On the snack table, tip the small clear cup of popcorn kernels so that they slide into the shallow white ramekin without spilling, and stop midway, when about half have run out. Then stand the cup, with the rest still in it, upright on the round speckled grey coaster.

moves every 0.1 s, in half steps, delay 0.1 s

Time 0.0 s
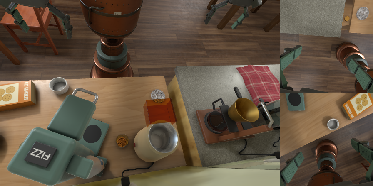C562 R431605357500600500400500504138e368554415 L617606408500600500400500505138e530556396

hold
R500504500e498512495 L500504500e503514495
R500516500e495538487 L500514500e507542485
R500532500e492566479 L500532500e511570476
R499550497e492584474 L499548497e515588472
R499560497e492590474 L499560497e515596472
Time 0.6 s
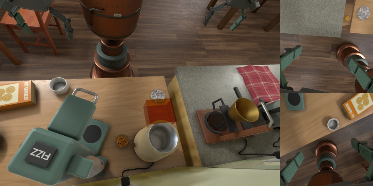C562 R431610357500600500400500504138e366564412 L617611408500600501400500504138e532566392

R500564500e491588476 L500562500e515596472
R500554500e494576480 L500554500e513582477
R500546500e497568483 L502546501e513570482
R500544500e497566483 L500544500e512566484
R499550502502500501500e495570482 L499550502e513572482
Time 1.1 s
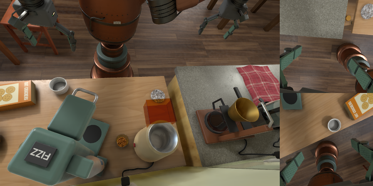C562 R431623356500600500400500504138e365582407 L617624408500600500400500504138e535585387

R500548500e495568482 L500548500e512570484
R500548500e495568482 L500548500e511566481
R501546503e496568480 L499546502e516566481
R501546503e496570480 L501546503e516570479
R499540502500500500500e497568479 L501540503e518568480
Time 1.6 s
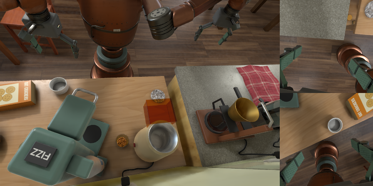C562 R431633356500600500400500504138e364594404 L617634408500600500400500504138e537598384

R499528502e499560482 L501530503e518558484
R500510504e501538487 L500512504e514540489
Re501516494
hold
hold
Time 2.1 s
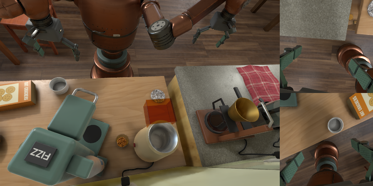C562 R431637357500600500400500504138e364605400 L617638408500600500400500504138e540609380

R500502500500500500500
R500502500
hold
R507504494497498501500 L505498504e497492501
R518510486493496501492e507488499 L509494509e497474505
R534518474487494500500e513476500 L518486517e505450513
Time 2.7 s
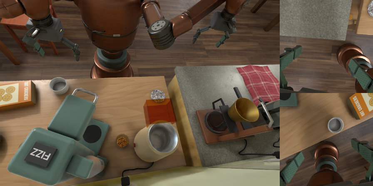C562 R431638356500600499400500503138e364605400 L618638409500600501400500504138e541607381

R550526464482490501483e520468500 L527480528e508432521
R565536451476488500500e529482489 L536474537e513412533
R577544439472486498488 L541470541e516400543
R584546433469484496500 L546466543e519392553
R587546432467482496485 L547464546e530414549
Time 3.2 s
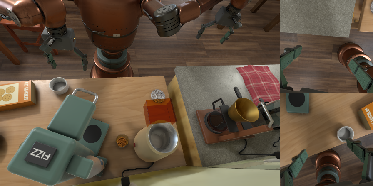C562 R445646345500599483400499495114e372602397 L625633415499600500400499504138e544587389

R587544432465482495500 L547466546e541444539
R586546430465482495485 L546468543
R585548427468484494500 L540472536
R584546429468484494485 L534474531
R583544426467484491500 L522482524
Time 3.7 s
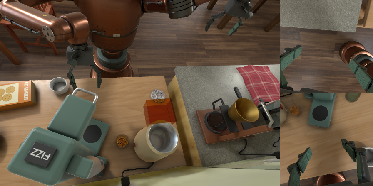C562 R464656329507591460402499482092e382608391 L635626425500600500400500505138e554578396

R583544426467482491487 L515488516
R580544423467482489500 L507494508
R580544423467482489500
R579542420468484487500
R576542418468484487500
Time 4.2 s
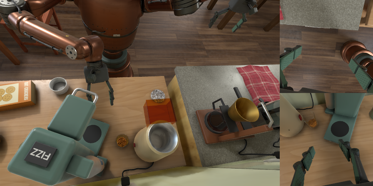C562 R483666312519578441405500468077e391617386 L638624427500600500400500504138e556577398

R571540418472484489500
R564536419476484491500
R553530428484486492500
R541524440492488494500 L499500502
R527516457
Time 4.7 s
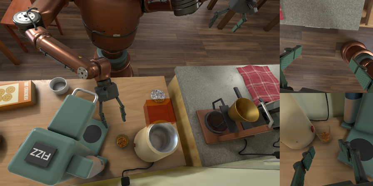C562 R497674296531566432409499458077e400625383 L638624427500600500400500504138e556577398

R515510472496496498500
R506506487498498499500
hold
hold
hold
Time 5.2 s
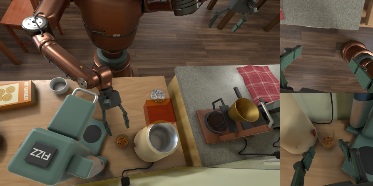C562 R501677290534565432411500455077e405629382 L638624427500600500400500504138e556577398

R500500500
R501504494
R503510484
R509518471
R513526462
R518530457498500499500
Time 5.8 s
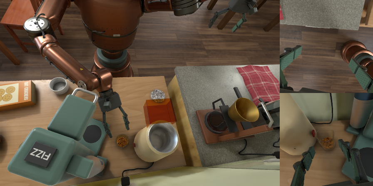C562 R502678287535565432411500455077e408631382 L638624427500600501400500504138e556577398

R519530458
R517524464
R514518471498500499479
R509512480
R506508487
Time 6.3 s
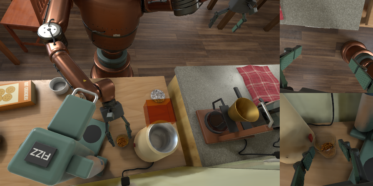C562 R506685278535564432411500455075e419636382 L638624427500600501400500504138e556577398

R503504495
hold
hold
hold
hold
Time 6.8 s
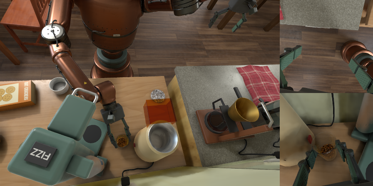C562 R506685276535564431411500455059e421637382 L638624428500600500400500504138e556577398

hold
hold
hold
hold
hold
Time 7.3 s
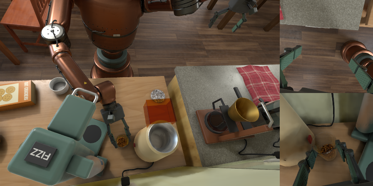C562 R506686276535564431411500455059e421637382 L638624428500600501400500504138e556577398

hold
hold
hold
hold
hold
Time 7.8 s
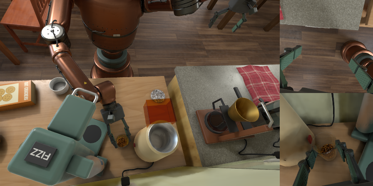C562 R506686276535564431411500455059e421637382 L638624428500600501400500504138e556577398

R499492502500502500500
R495480506500504500500
R491456515499510502500
R482438529501516503500
R470432550502524501500
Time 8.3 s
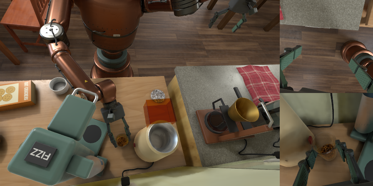C562 R506683277533564430410500457059e419635382 L638624427500600501400500504138e556577398

R455442569502532501500
R443460584502538501500
R436474589505540503500
R434484590513538501500e466458506
R434490586519538502500e471472506
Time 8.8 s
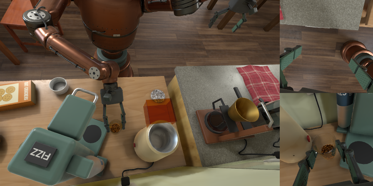C562 R496671293515564425402500480059e409620383 L638624427500600501400500504138e556577398

R431492582523536502500e475474506
R430494580525536503500
R427496576526536501500
R427498576525536498500
R426498574526536497500
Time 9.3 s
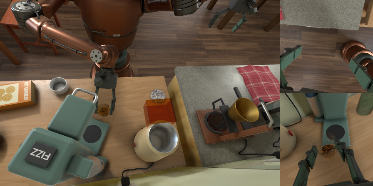C562 R479670313493577436401500511059e401613385 L638624428500600501400500504138e556577398

R424500573526536497500
R424500573525536494500
R422502572525536494500
R423502570524536491500
R421502569524536491500
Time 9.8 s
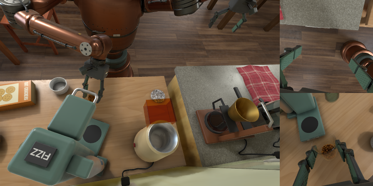C562 R464670328483586452406500535059e392611387 L638624427500600501400500504138e556577398

R421502569523536489500
R421502569523534489500
R422502568522534486500
R422502568522534486500
R425502567520534485500
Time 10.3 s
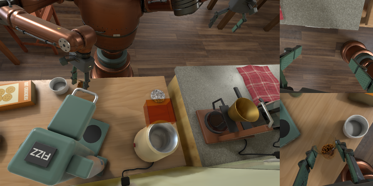C562 R444670344481595474421501561059e374613393 L638624427500600501400500504138e556577398

R429502562520532485500
R440500554515528487500
R451502543514522489500
R466500530508516493500
R477500520507510494500
